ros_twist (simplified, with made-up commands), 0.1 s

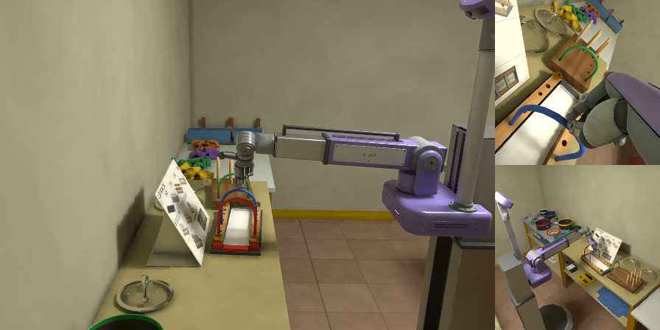R 700 -94 1048, 0 0 -100, 4 -100 0, 0, tips 15 45 121, 23 52 120, 5 49 122, -8 31 75, -17 31 66. Base. Camera 713 1623 1659, -2 -96 -29, -100 2 2

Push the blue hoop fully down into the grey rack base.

twist: {linear: {x: 0.001, y: -0.003, z: -0.068}, angular: {x: 0.00, y: 0.00, z: 0.00}}
gripper: {position: 0.000}
thumb: {thumb_x: 0.009, thumb_y: 0.030, thumb_z: -0.010}
index: {index_x: 0.000, index_y: 0.000, index_z: 0.000}
middle: {middle_x: -0.006, middle_y: -0.021, middle_z: -0.002}
ring: {ring_x: 0.000, ring_y: 0.000, ring_z: 0.000}
little: {little_x: -0.007, little_y: -0.011, little_z: -0.013}
cmd_vel: {linear: {x: 0.000, y: 0.000}, angular: {z: 0.00}}
